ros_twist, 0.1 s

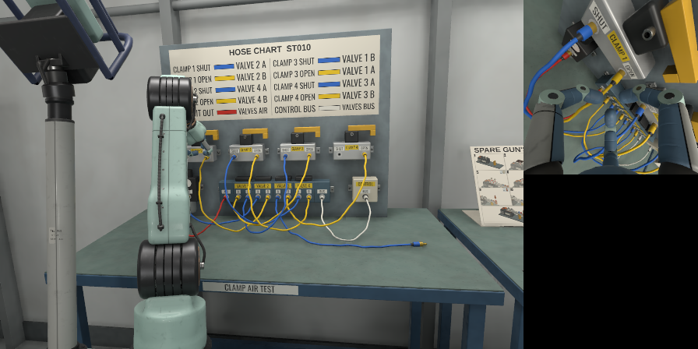R 613 131 289, 67 -5 -74, 29 -90 33, 25, tips 0 -20 132, 18 11 133, -18 10 132. Base. Camera -699 -310 463, 97 16 -19, 15 -99 -4

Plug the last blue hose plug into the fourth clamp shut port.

twist: {linear: {x: -0.129, y: -0.053, z: 0.096}, angular: {x: 0.03, y: 0.01, z: -0.13}}
gripper: {position: 0.025}
thumb: {thumb_x: 0.000, thumb_y: 0.000, thumb_z: 0.000}
index: {index_x: 0.000, index_y: 0.000, index_z: 0.000}
middle: {middle_x: 0.000, middle_y: 0.000, middle_z: 0.000}
cmd_vel: {linear: {x: 0.000, y: 0.000}, angular: {z: 0.00}}
